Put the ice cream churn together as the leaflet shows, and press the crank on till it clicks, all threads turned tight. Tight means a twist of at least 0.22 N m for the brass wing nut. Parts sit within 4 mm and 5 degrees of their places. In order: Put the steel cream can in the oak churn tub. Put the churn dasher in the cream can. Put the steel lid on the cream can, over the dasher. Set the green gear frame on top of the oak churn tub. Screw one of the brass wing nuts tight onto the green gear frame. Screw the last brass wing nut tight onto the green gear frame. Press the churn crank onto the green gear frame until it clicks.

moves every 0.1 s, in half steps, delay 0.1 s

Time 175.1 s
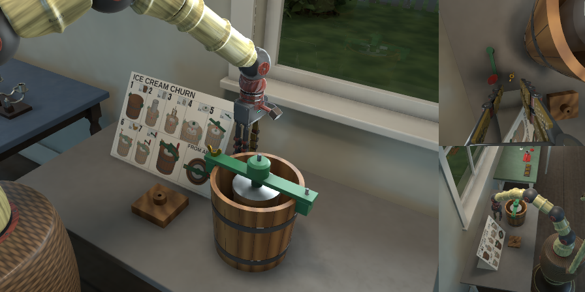C535 R525666483499600500438499422041e453536435

R498560498
R498546498
R496540499500500498500
R496522501
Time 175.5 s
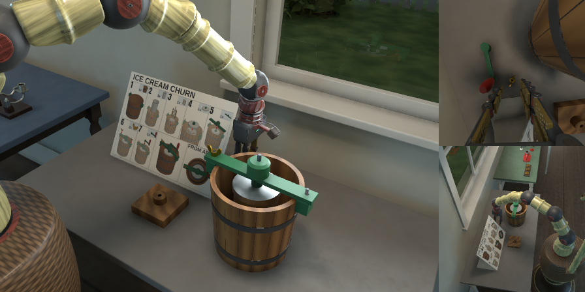C535 R525678482499600500438500421041e456543437

R496506501
hold
hold
hold
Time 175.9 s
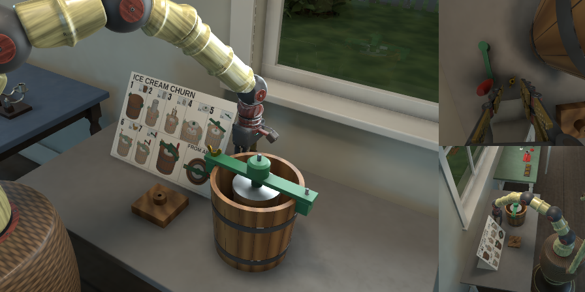C535 R525679483500600500438500421041e456543438

hold
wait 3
R498518498500504500497
R498538498500510500500
R498550498500510500500
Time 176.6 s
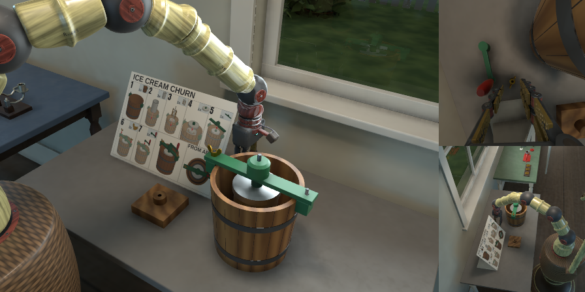C535 R525680483500600500438500422041e456544438

R498542500500508498500
R498534498
R496526499
R498512498502502500500
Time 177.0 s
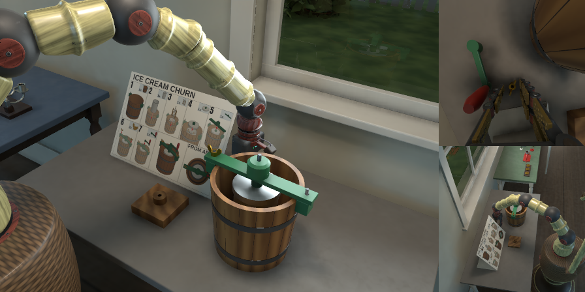C535 R525691482500600499433499426038e459551440

hold
hold
R498496498500500500462
hold
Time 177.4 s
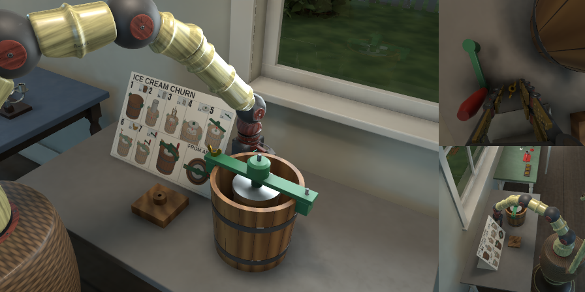C535 R525692482500600500433500426038e459552439

hold
hold
hold
hold
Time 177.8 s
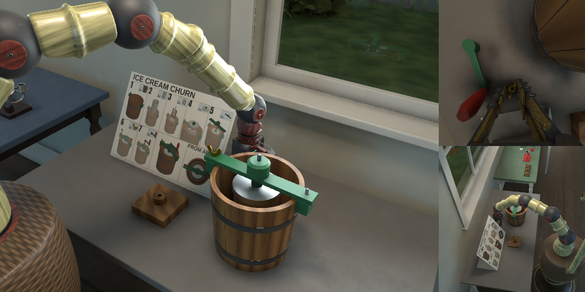C535 R525693482499600500432500426019e459552439

hold
hold
hold
hold
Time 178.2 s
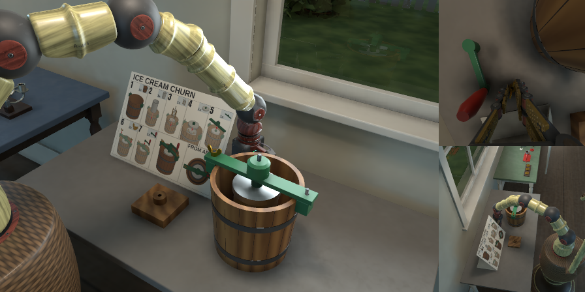C535 R525693482499600500433500426015e459552440

hold
hold
R498470500
R498440500
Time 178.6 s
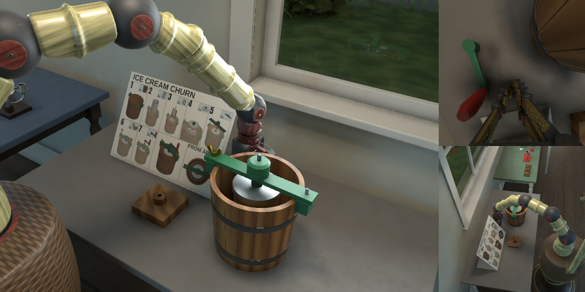C535 R525691482499600500433500426015e459551439

R498408500
R496392499
R500382500
R500382498500500500500
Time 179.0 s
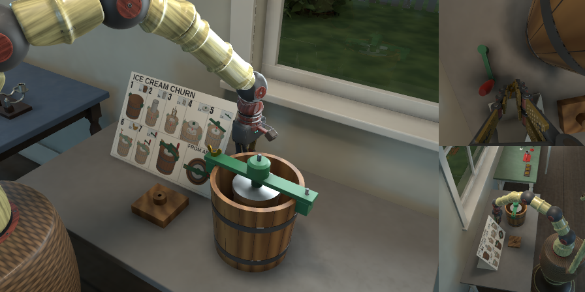C535 R525671483500600501433501426015e454538436

R501386492500500498500
R504384485501500496500
R507386477503498496500
R512390468505498493500
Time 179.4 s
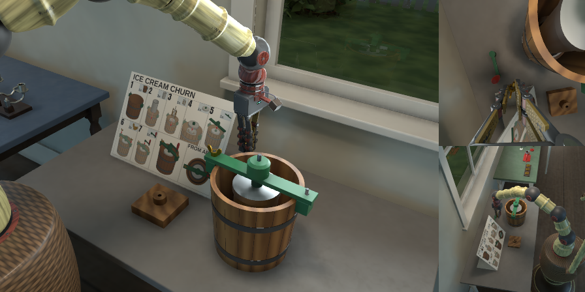C535 R526647480503600502433504426015e446524430

R518398453506500487500
R524406440508500481500
R529420428507498479500
R533430417507498479500
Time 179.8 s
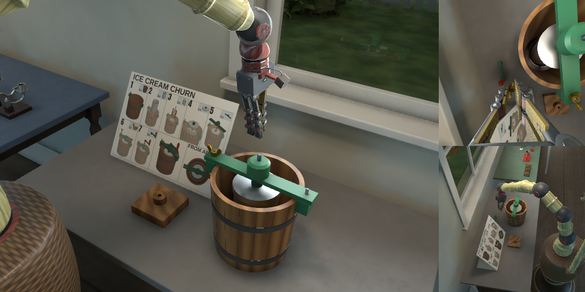C535 R531630470513599507434514426015e440515422

R535436413504500481500
R534438411500500488500
R536444408497500492500
R538454404496498499500
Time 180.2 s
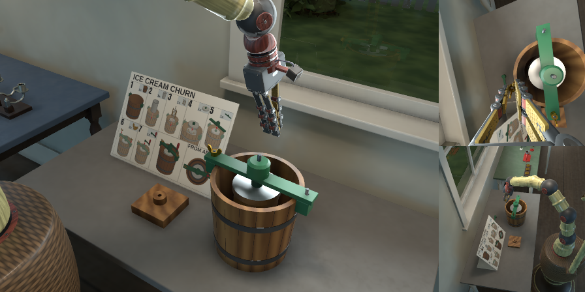C535 R539617452524597510437524426015e433507410

R537464400493498507500
R539470398492500515500
R537476398489500524500
R535478402490500528500
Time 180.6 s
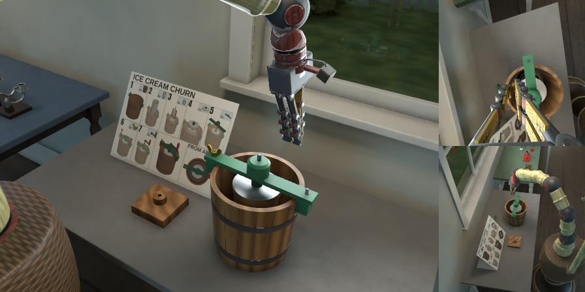C535 R548610428514599505436514424015e441508402

R528486420491500525500
R518496439493500521500
R508514467
R502524488
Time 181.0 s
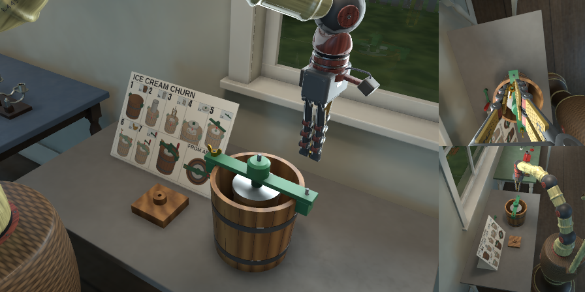C535 R553609415500600501435501424015e450514399

R496518499498500500500
hold
hold
hold
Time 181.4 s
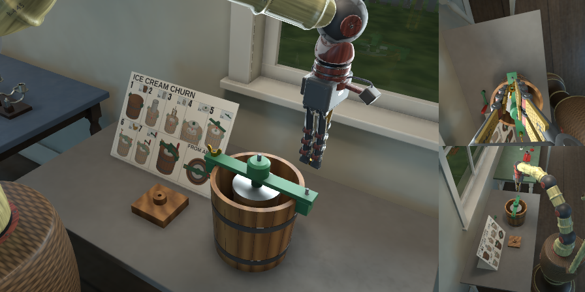C535 R553613415499600500435499424015e453516399

R498498498
hold
hold
R496496501
hold
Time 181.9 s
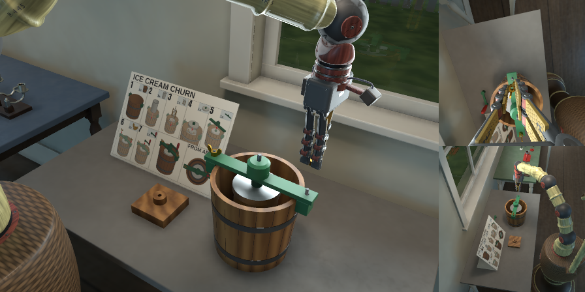C535 R554613415499600500435500424015e453516399

hold
hold
R496512499
R496530499502500500500
R496550499
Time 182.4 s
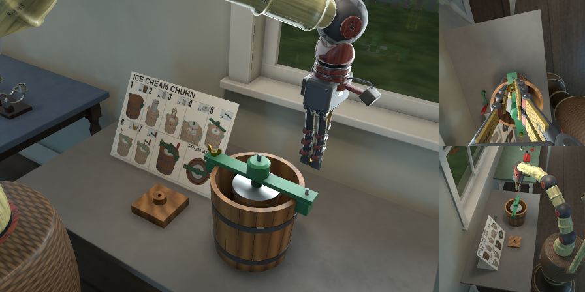C535 R553615415499600500435500424015e454517399

R498554498502500498500
R498548498
R496532499
R496514499
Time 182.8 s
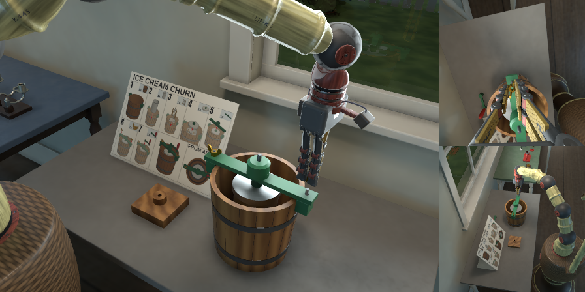C535 R553625415499600501435501424015e455520399

R496502499
hold
hold
R498504498
R498512498
